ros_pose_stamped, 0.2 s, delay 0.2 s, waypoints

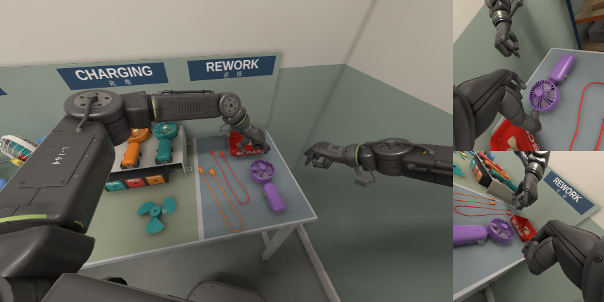R 524 -188 116, 18 27 -95, 51 79 33, 0, tips 18 37 68, 15 40 104, 5 36 62, -8 33 56, -19 33 50. L 535 -5 118, 1 0 -100, -4 100 0, 32, tips 13 -9 92, 13 -70 92, 5 -37 59, -9 -34 52, -19 -33 47. Base. Camera 134 14 528, 69 13 -71, 19 -98 0
right_pose: {position: {x: 0.5236, y: -0.1881, z: 0.1161}, orientation: {x: 0.280, y: 0.946, z: 0.158, w: 0.046}}
right_gripper: {position: 0.0000}
right_thumb: {thumb_x: 0.0178, thumb_y: 0.0370, thumb_z: 0.0676}
right_index: {index_x: 0.0145, index_y: 0.0395, index_z: 0.1044}
right_middle: {middle_x: 0.0051, middle_y: 0.0361, middle_z: 0.0621}
right_ring: {ring_x: -0.0083, ring_y: 0.0334, ring_z: 0.0560}
right_little: {little_x: -0.0186, little_y: 0.0325, little_z: 0.0501}
left_pose: {position: {x: 0.5348, y: -0.0049, z: 0.1180}, orientation: {x: -0.022, y: 1.000, z: -0.002, w: 0.003}}
left_gripper: {position: 0.0320}
left_thumb: {thumb_x: 0.0127, thumb_y: -0.0089, thumb_z: 0.0917}
left_index: {index_x: 0.0130, index_y: -0.0699, index_z: 0.0923}
left_middle: {middle_x: 0.0054, middle_y: -0.0371, middle_z: 0.0593}
left_ring: {ring_x: -0.0086, ring_y: -0.0342, ring_z: 0.0525}
left_little: {little_x: -0.0186, little_y: -0.0335, little_z: 0.0467}
base: {forward: 0.0000, left: 0.0000, turn_left: 0.000}

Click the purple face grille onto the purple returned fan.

right_pose: {position: {x: 0.5235, y: -0.1874, z: 0.1159}, orientation: {x: 0.284, y: 0.945, z: 0.157, w: 0.049}}
right_thumb: {thumb_x: 0.0178, thumb_y: 0.0367, thumb_z: 0.0673}
right_index: {index_x: 0.0142, index_y: 0.0405, index_z: 0.1051}
right_ring: {ring_x: -0.0083, ring_y: 0.0334, ring_z: 0.0559}
right_little: {little_x: -0.0188, little_y: 0.0325, little_z: 0.0505}
left_pose: {position: {x: 0.5335, y: 0.0177, z: 0.1324}, orientation: {x: -0.016, y: 1.000, z: 0.000, w: 0.000}}
left_gripper: {position: 0.0325}
left_thumb: {thumb_x: 0.0127, thumb_y: -0.0087, thumb_z: 0.0914}
left_index: {index_x: 0.0130, index_y: -0.0702, index_z: 0.0924}
left_middle: {middle_x: 0.0054, middle_y: -0.0363, middle_z: 0.0617}
left_ring: {ring_x: -0.0088, ring_y: -0.0346, ring_z: 0.0533}
left_little: {little_x: -0.0185, little_y: -0.0339, little_z: 0.0468}
base: {forward: -0.0001, left: 0.0001, turn_left: 0.000}
